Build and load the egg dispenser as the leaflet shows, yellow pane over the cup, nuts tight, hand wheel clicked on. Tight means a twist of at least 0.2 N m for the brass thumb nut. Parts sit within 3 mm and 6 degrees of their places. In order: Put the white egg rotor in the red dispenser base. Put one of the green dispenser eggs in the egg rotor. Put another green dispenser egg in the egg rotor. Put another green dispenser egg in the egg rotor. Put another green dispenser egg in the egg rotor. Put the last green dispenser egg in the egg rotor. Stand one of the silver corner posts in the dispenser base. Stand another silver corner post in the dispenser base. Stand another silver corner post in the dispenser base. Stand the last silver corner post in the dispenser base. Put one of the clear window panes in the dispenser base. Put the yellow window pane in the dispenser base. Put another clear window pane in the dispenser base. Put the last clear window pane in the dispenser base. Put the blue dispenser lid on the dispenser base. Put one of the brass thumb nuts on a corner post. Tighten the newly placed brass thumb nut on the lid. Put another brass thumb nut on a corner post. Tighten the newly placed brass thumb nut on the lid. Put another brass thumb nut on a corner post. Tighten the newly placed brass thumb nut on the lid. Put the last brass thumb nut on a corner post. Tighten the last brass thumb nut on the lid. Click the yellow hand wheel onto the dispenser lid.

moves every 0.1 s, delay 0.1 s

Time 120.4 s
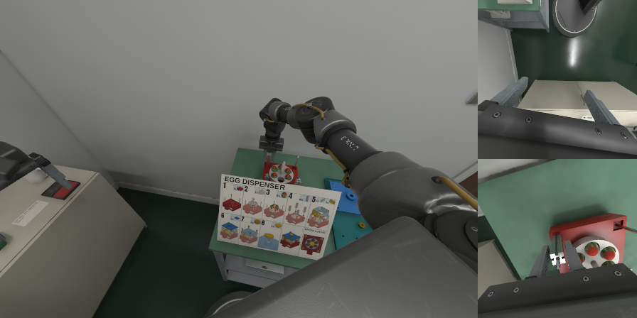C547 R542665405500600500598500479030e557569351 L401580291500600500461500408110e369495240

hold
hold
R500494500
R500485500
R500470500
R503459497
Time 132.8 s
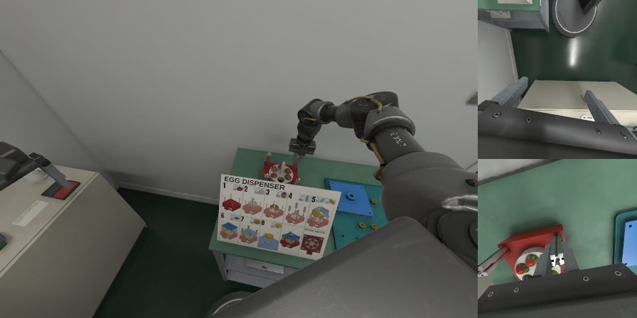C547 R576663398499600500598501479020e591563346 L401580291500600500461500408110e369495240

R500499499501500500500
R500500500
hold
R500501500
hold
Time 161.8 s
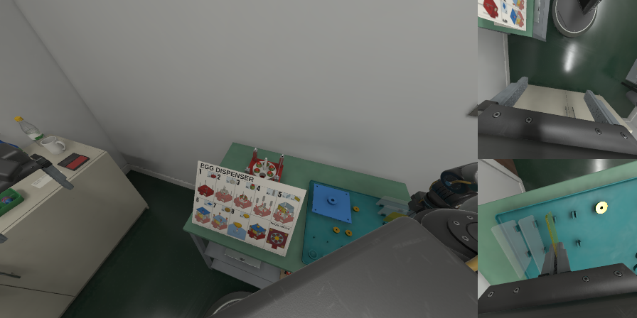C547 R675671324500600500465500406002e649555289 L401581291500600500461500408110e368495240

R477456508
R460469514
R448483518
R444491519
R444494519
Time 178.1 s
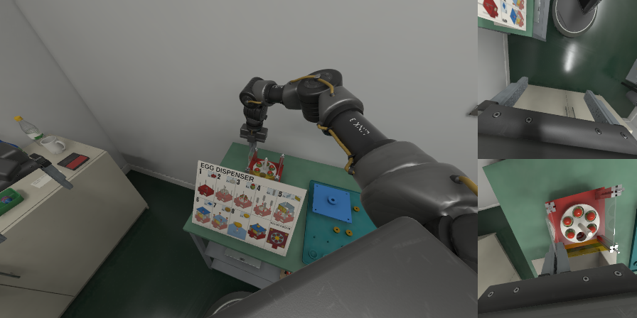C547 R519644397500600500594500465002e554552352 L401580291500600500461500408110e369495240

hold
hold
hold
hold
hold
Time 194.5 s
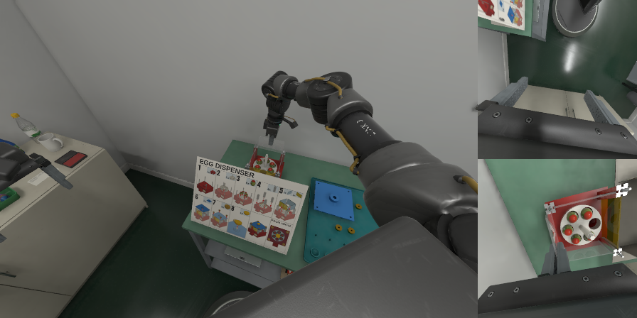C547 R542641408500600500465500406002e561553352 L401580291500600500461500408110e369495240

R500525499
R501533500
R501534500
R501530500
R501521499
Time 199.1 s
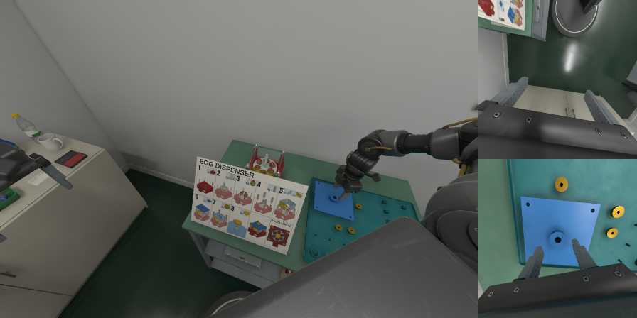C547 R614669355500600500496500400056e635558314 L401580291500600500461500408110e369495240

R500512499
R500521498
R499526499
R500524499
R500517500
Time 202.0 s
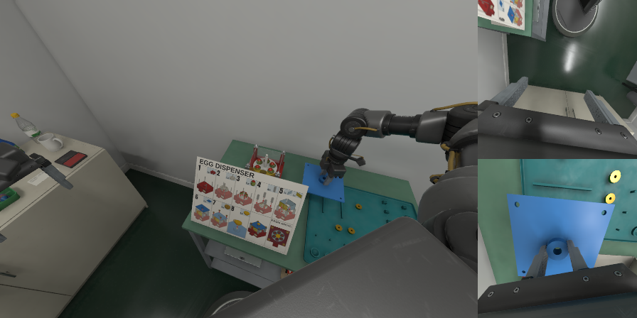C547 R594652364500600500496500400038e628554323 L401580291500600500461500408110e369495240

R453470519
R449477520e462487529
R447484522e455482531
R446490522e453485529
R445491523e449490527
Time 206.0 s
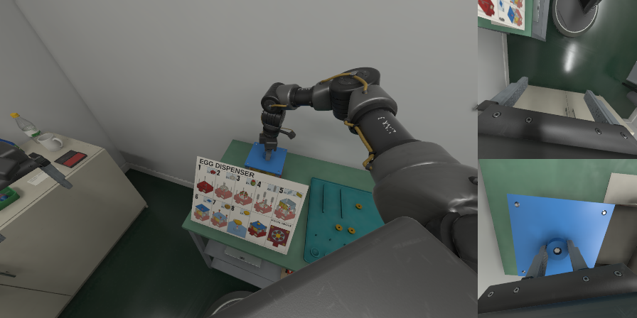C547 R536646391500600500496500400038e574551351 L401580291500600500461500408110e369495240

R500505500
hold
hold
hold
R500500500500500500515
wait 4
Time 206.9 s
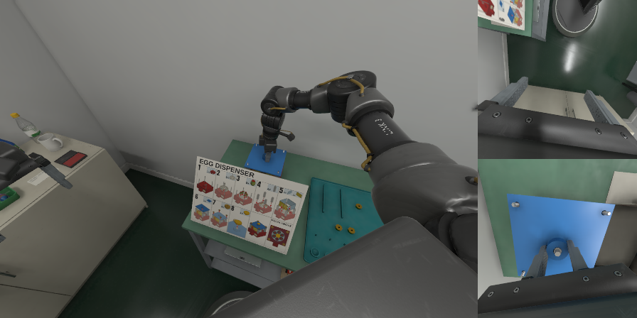C547 R536648392500600500496500400038e573552351 L401580291500600500461500408110e369495240

hold
hold
hold
R500500499500487500500
R500500499500465500500e497492501
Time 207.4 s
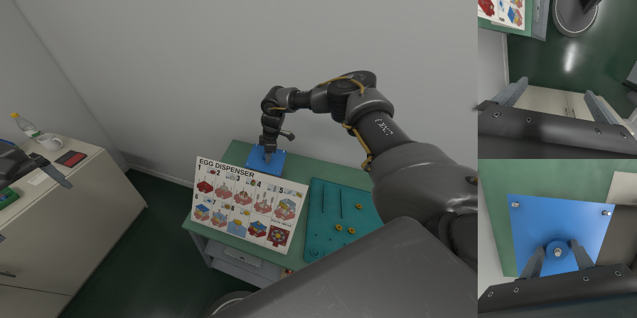C547 R536648392500600500496500400053e573552351 L401580291500600500461500408110e369495240

R500500500500447500500
R500499500500439500500
R500500500500451500500
R500499500500473500500e501500501
hold
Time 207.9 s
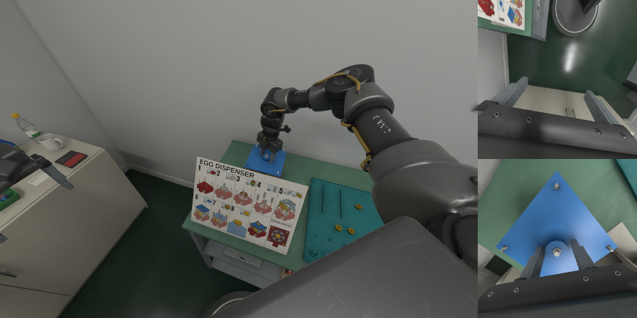C547 R536649392500600500561500421053e571549352 L401580291500600500461500408110e369495240

hold
hold
R500494500
R500486499
R505474494
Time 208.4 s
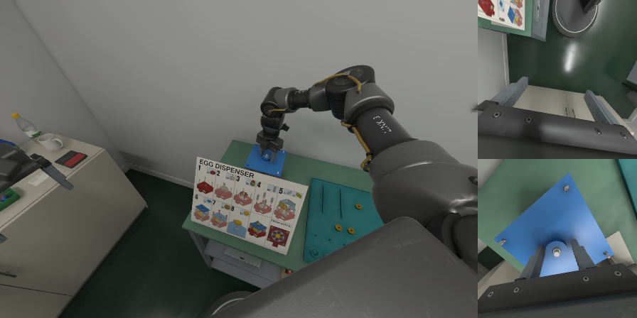C547 R536649392500600500572499430053e572549351 L401580291500600500461500408110e369495240

R512468488500499500500
R520475482500492500500
R525488477500485500484e534484491
R531499471500481500500e538490489
R535502466500480500500e547497485
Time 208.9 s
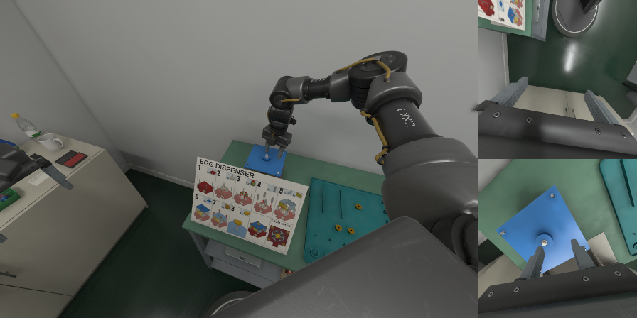C547 R542638385500600500578500438051e583541349 L401580291500600500461500408110e369495240

R540503462499479500500e553505481
R541502461499479500500e553507478
R541502461499479500500e549503476
R540503461500479500500
R540503461500479500500e547509470
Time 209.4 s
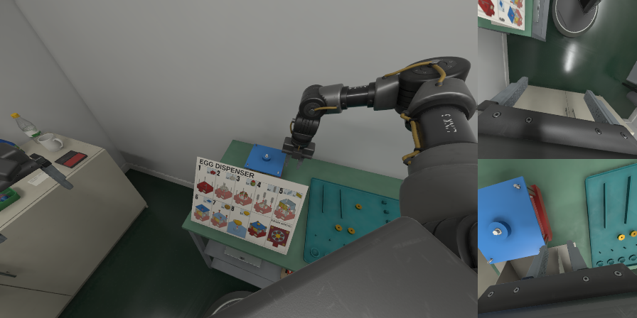C547 R561639367500600500595500468037e607541339 L401580291500600500461500408110e369495240

R541503461499480500500e548513466
R541503462499480500500e544513464
R540504463499480500500e540510463
R537505465500479500500e535509463
R533508467500479500500e533512463
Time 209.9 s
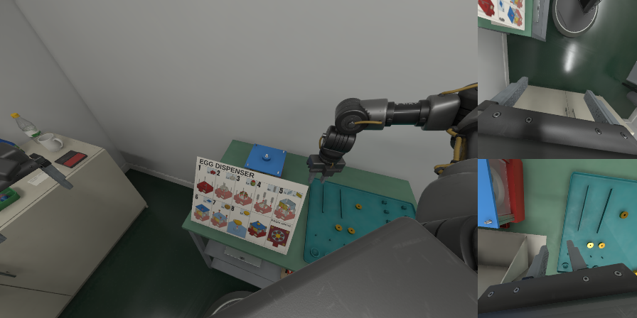C547 R580640349500600500600500503037e629546322 L401580291500600500461500408110e369495240

R532517468500480500500
R532527468499481500500
R531535471500480500500
R529539474500480500500
R528542475500479500500
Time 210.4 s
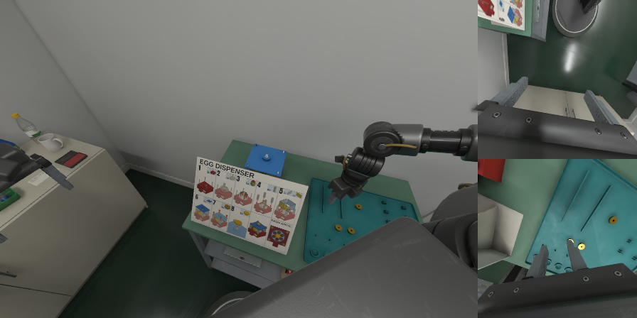C547 R596650333500600500593500536037e642553305 L401580291500600500461500408110e369495240

R525541476500480500500
R520538480501483500500
R514533486501488500500
R508525492e496505504
R503518497500498500500e496506505
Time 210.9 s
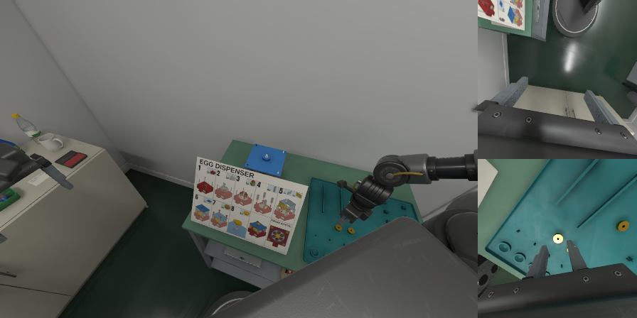C547 R607670323500600500578500562037e645557299 L401580291500600500461500408110e369495240

R501510500e497504503
Re499502501
hold
hold
hold
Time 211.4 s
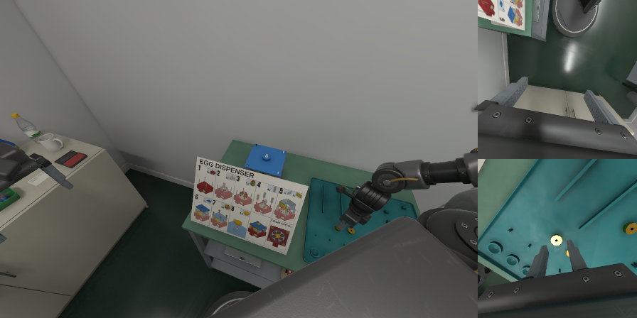C547 R608674322500600500577500564037e644558301 L401580291500600500461500408110e369495240

hold
hold
R499505499
R499511499
R500519499
R500524499e492512511
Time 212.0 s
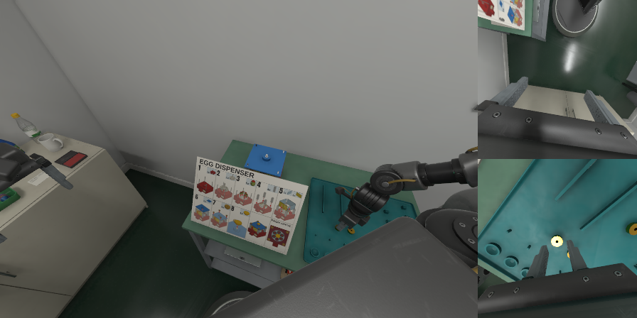C547 R608677322500600500577500564037e643559302 L401580291500600500461500408110e369495240

R500522499e493513509
R499516499
R499508500
hold
hold
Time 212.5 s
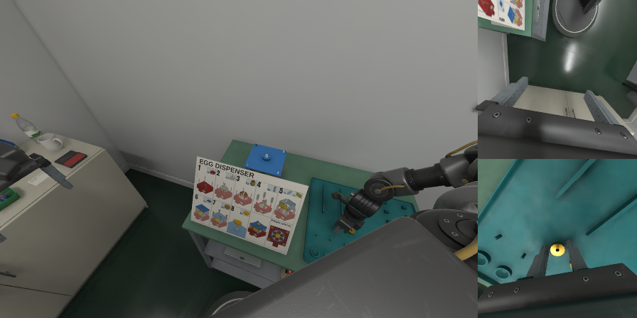C547 R608685321500600500577500564037e640564306 L401580291500600500461500408110e369495240

R500499500500500500481
hold
hold
hold
hold
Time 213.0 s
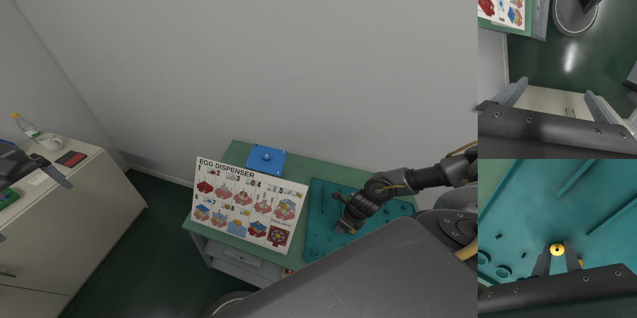C547 R608685321500600500577500564025e640564306 L401580291500600500461500408110e369495240

R500500500500500500492
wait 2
R499494502
R497489505500499500500
R492483513500495500500
R485481522500490500500
R478477534500485500500
R474475540500483500500
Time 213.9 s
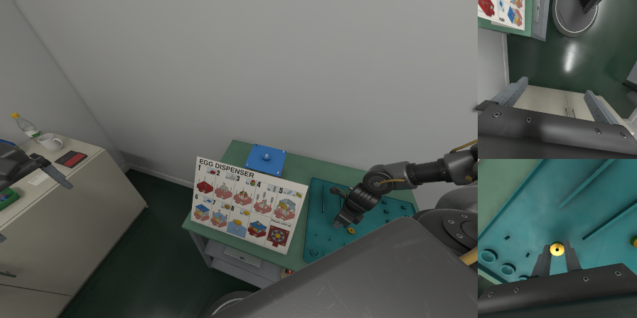C547 R605679326500600500573500569025e640562307 L401580291500600500461500408110e369495240

R473473544500482500500
R472473544500482499500
R473473543500482499500
R472472544500482500500
R472472544500482500500e474489529
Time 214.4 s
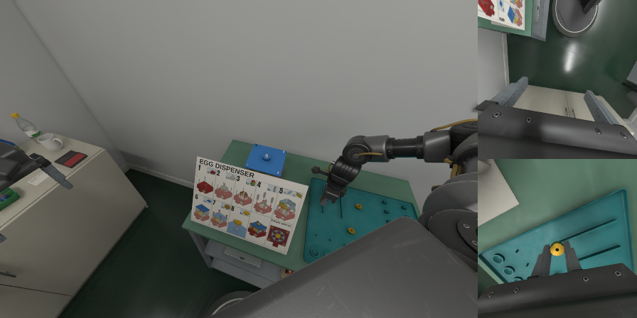C547 R594668344500600500552500585025e632561318 L401580291500600500461500408110e369495240

R472472544500482500500
R472472544500482500500
R472473543500482500500
R472473543500482500500
R472472544501482499500
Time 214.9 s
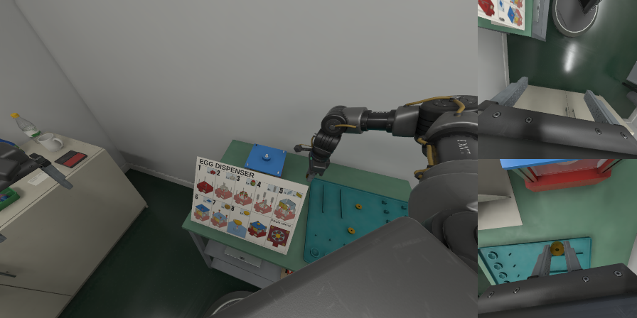C547 R579653368500600500520500598025e619556332 L401580291500600500461500408110e369495240

R472472543501482500500
R472473543500482500500
R472473544500481500500e452480523
R473474543500482499500e449476521
R477480537501484499500
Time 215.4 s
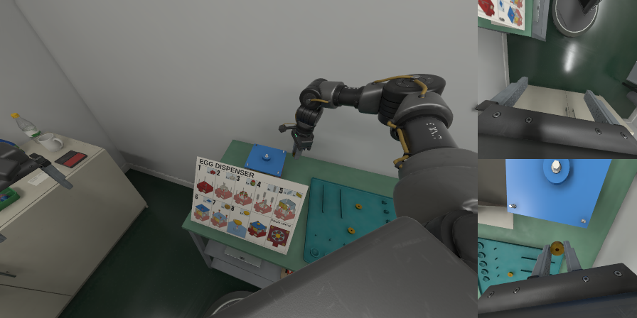C547 R565640389499600499489501599025e599549344 L401580291500600500461500408110e369495240

R482490528501488500500
R490501517501493500500
R496509508
R500510502
R501505500500500500500
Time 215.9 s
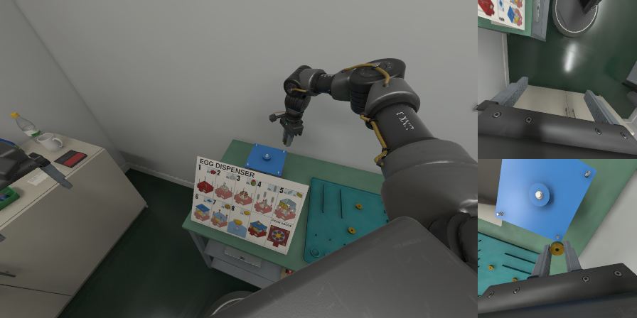C547 R558635402500600500472500596025e583545349 L401580291500600500461500408110e369495240

hold
hold
hold
hold
hold
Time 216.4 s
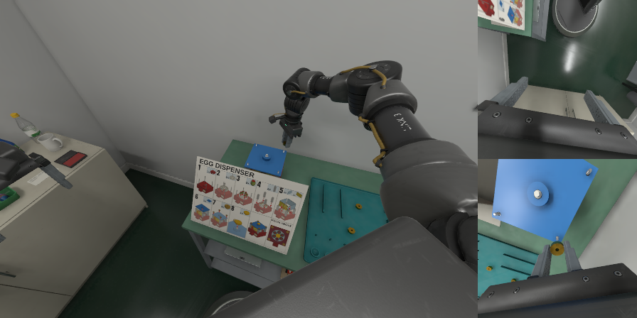C547 R558637402500600500472500596025e582546349 L401580291500600500461500408110e369495240

hold
hold
R500502500500498500500
R500505500500497500500
R500510500500494500500
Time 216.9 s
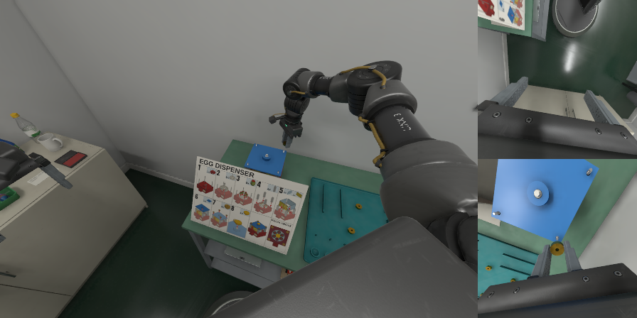C547 R558637402500600500470500596025e582546349 L401580291500600500461500408110e369495240

R500514500500493500500
R500517499500495500500
R500517499
R500513500
R500510500
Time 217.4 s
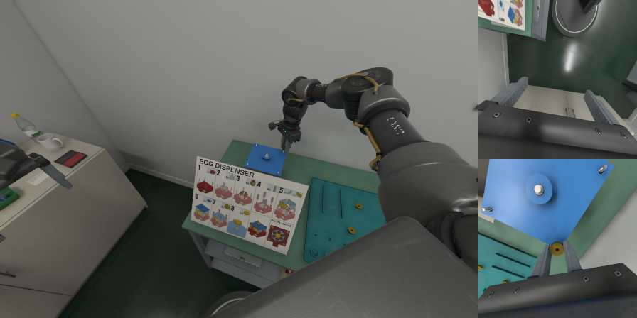C547 R558644402500600500464500593025e581550350 L401580291500600500461500408110e369495240

R500507500
R500506500
hold
hold
R500501500500523500500
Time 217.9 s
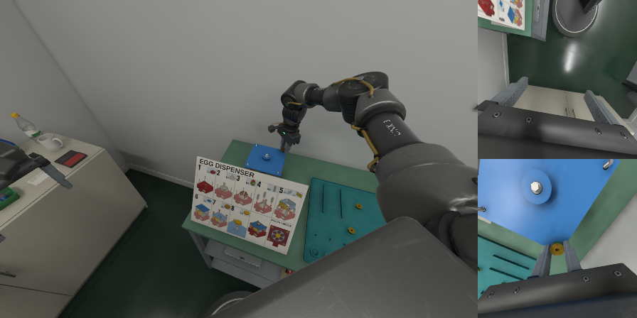C547 R558647402500600500464500593025e580552350 L401580291500600500461500408110e369495240

R500501500500546500500
R500501500500561500500
R500501500500562500500
R500501500500562500500
R500501500501562500500e502505500
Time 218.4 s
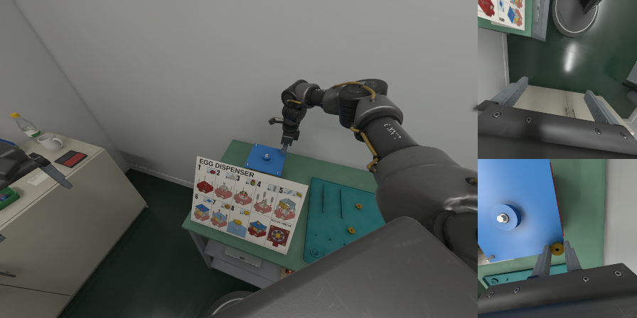C547 R558647402500600500542500591025e580556350 L401580291500600500461500408110e369495240

R500501501501563500500e501500500
R500501501500562500500
R500501501500562500500e500500499
R500501501500562500500
R501501501500562500500e501499500
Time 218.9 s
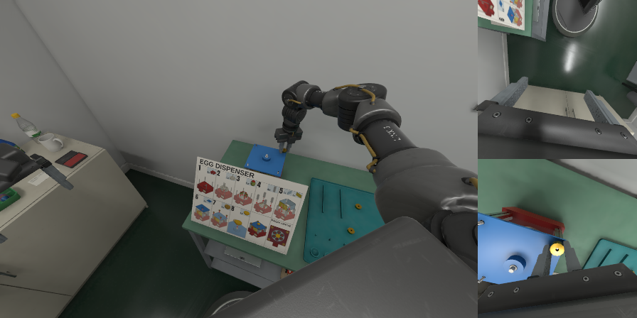C547 R558648402500600500600500509025e581558350 L401580291500600500461500408110e369495240

R501501501500562500500e500499501
R501501501500562499500
R501501501500562499500e499502499
R501501501500562500500e500500501
R501501501500562500500e500497500
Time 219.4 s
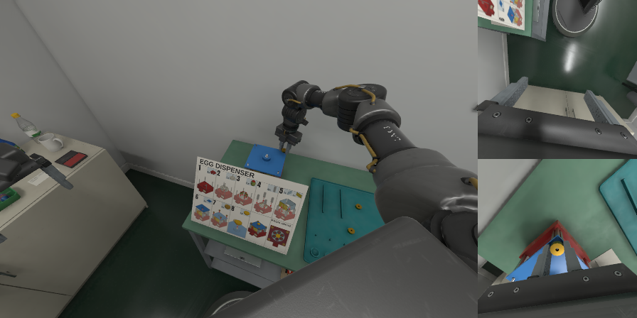C547 R558648402500600500566500425025e581558350 L401580291500600500461500408110e369495240

R502501501500562500500
R502501500500562499500e500500500
R502501500500562499500e500499499
R502501500500563499500
R501500500500562500500e500501501
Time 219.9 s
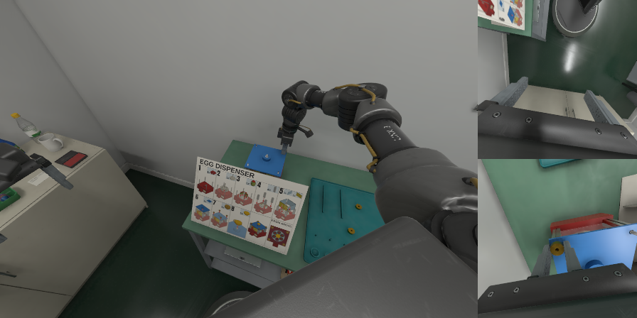C547 R558648402500600500458500409025e581558350 L401580291500600500461500408110e369495240

R501500500500562500500e500498500
R501500500500562500500
R501500499500562500500e501500501
R501500499500561500500
R501500499500558500510
